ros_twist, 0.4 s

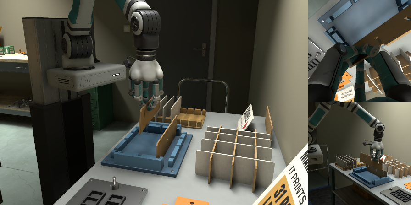R 560 -166 173, -6 7 -100, 94 35 -3, 12, tips 0 -10 145, 10 -3 147, 9 13 147, -8 13 147, -10 -3 147. Base. Camera 1022 -810 416, -53 80 -28, 83 56 0

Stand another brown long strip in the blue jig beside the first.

twist: {linear: {x: -0.003, y: -0.012, z: -0.111}, angular: {x: 0.00, y: -0.02, z: -0.10}}
gripper: {position: 0.000}
thumb: {thumb_x: 0.000, thumb_y: 0.000, thumb_z: 0.000}
index: {index_x: 0.000, index_y: 0.000, index_z: 0.000}
middle: {middle_x: 0.000, middle_y: 0.000, middle_z: 0.000}
ring: {ring_x: 0.000, ring_y: 0.000, ring_z: 0.000}
little: {little_x: 0.000, little_y: 0.000, little_z: 0.000}
cmd_vel: {linear: {x: 0.000, y: 0.000}, angular: {z: 0.000}}
